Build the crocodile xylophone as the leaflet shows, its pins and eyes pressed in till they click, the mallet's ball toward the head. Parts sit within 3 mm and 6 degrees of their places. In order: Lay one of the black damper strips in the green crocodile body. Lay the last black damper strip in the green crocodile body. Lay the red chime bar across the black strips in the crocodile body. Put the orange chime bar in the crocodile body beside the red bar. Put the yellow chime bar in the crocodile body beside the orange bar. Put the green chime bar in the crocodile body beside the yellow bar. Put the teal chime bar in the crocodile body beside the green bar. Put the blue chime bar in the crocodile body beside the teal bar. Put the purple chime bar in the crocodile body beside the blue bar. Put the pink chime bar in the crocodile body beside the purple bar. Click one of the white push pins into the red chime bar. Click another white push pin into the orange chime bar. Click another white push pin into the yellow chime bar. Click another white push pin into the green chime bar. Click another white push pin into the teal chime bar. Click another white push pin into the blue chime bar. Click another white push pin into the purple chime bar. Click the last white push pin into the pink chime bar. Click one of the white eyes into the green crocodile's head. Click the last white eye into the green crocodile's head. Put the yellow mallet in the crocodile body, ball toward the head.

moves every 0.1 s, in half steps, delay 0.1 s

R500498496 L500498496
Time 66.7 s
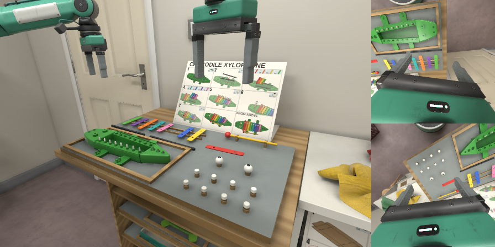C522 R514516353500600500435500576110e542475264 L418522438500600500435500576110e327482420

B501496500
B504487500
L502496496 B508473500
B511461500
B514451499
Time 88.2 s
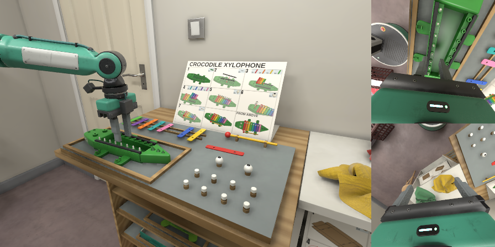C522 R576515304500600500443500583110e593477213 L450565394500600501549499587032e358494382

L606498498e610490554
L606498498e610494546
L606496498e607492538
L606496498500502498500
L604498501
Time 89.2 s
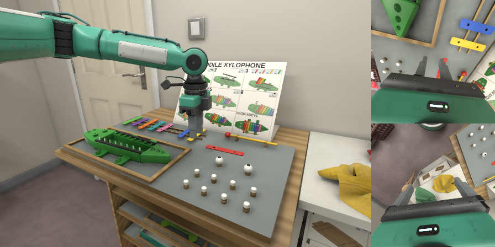C522 R576515304500600500443500582110e593477213 L506565394500600500550500587032e414491399

L586514499e594510491
L558524498e566514492
L530526499e538512495
L508518500e520514495
L500504500
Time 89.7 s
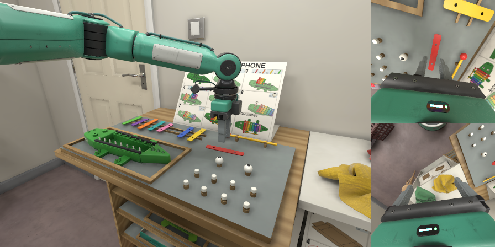C522 R576516304500600500443500582110e593477213 L526569393500600500550500587032e433493397

L498498500
hold
hold
hold
L498510498
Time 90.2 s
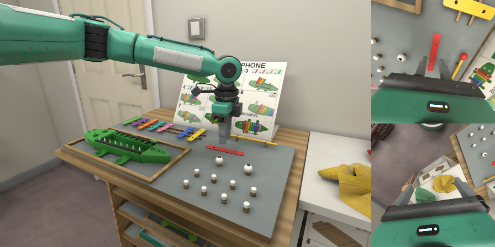C522 R576515304500600500443500583110e593476213 L526570394501600500550500587032e434494397

L498524498
L498534498500502500500
L500530500
L498522498
L500512498
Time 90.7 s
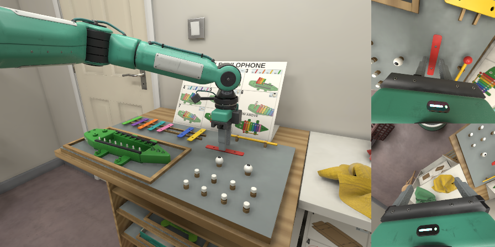C522 R576515304500600500443500582110e593476213 L526577394501600500551500586032e434497396

hold
L498500498
L498498498500500500468
hold
hold
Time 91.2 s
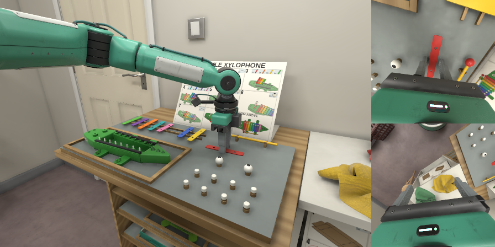C522 R576515304500600500443500582110e593476213 L526578394501600500551500586032e435498396

hold
hold
hold
L498480498502492500500
L494460500502484500500
Re500502502 L472442503500474500500e474470505
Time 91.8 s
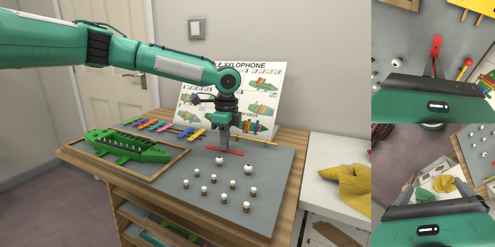C522 R576515304500600500443500582110e593476213 L526576394501600501547499588000e434498396

L462450505498474500500
L474474503500486500500
hold
hold
L512502496500510500532
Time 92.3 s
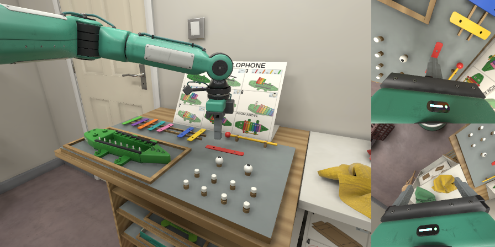C522 R576515304500600500443500582110e593476213 L521569395501600501535499594000e428493398

L520506493500520500500
L524506493500524500500
L520506493500522500500
L512504496500514500500
hold
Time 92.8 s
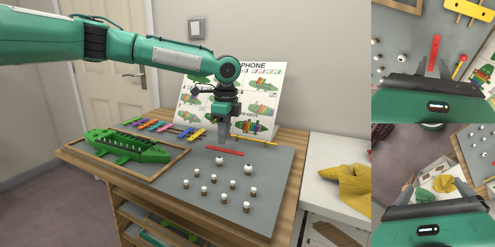C522 R576515304500600500443500582110e593476213 L526570394500600500550500587032e433494397

hold
hold
hold
L498510500
L498524500500498500500
L500534498
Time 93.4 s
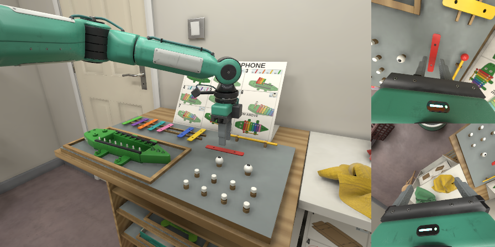C522 R576515304500600500443500582110e593476213 L526572394500600500551500586032e434495397

L500534498
L498524498
L498512498
hold
L500500498
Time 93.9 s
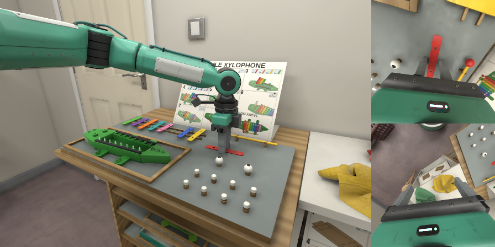C522 R576515304500600500443500582110e593476213 L526579394500600500550500587032e435499396

L500498498500500500468
hold
hold
hold
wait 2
L498480498500492500500e502488500
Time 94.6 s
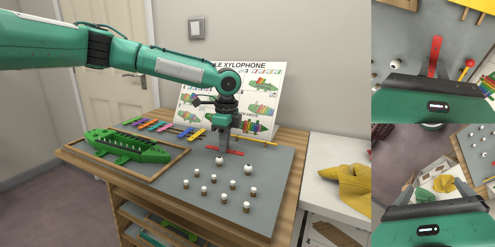C522 R576515304500600500443500582110e593476213 L526579394500600500550500587020e435499396

L492460500500484500500e496476502
L472442503502474500500
L446436508500464500500
L420450513500460500500
L401470517498460500500
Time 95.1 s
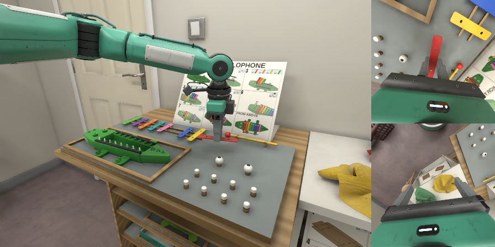C522 R576515304500600500443500582110e593476213 L519567395501600501530499595020e428493398

L395488518498460500500
L397494517500460500500e406498497
L394498516500462502500e408496491
L392498516500460502500e401496485
L392500516500460500500e405504481
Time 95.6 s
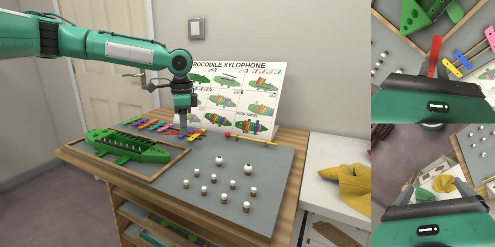C522 R576515304500600500443500582110e593476213 L491565401500600501494499600020e401491398

L397498517500460500500e403502475
L397496517498462500500
L395498518498460500500
L394498516500460500500
L396498515500460502500
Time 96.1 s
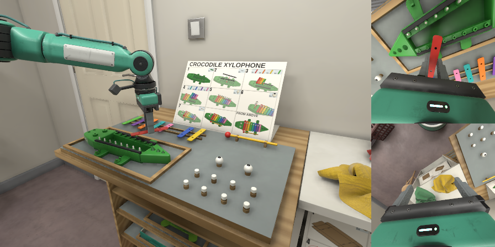C522 R576515304500600500443500582110e593476213 L463565406501600500459500591020e374492391

L394498516500460502500
L395498518500460502500
L398498515500462500500
L406498515500460500500
L428502510500460500500
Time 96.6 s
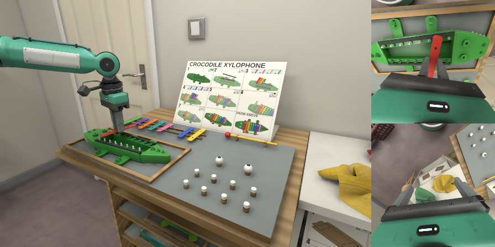C522 R576515304500600500443500582110e593476213 L436565411501600500429501570020e352494377

L452508508500464500500
L478506503500478502500
L494500498
L500496496502498500500
hold
